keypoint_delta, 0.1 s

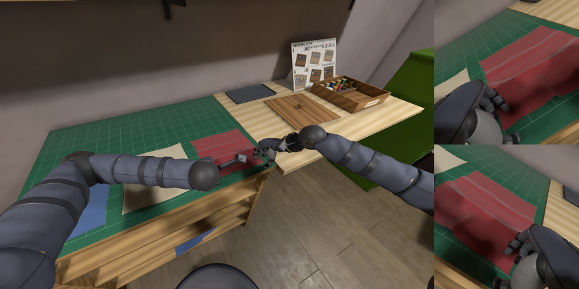R 177 491 396, -19 98 -11, -49 0 87, 25, tips 15 19 124, 15 74 125, 6 44 74, -10 41 66, -22 39 59. L -11 492 320, 21 98 7, 34 0 -94, 23, tips 15 -20 124, 15 -72 125, 6 -44 74, -10 -40 66, -22 -39 59. Base. Head 0 45. Camera 1306, 0 71 71, 100 0 0

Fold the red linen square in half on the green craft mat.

R499503502494500510506500490t500510499i501491499m500500497r500500497l501501498 L501504502494500510502500490t501491499i501510499m500500497r500500497l500500498 B500500500 E501500
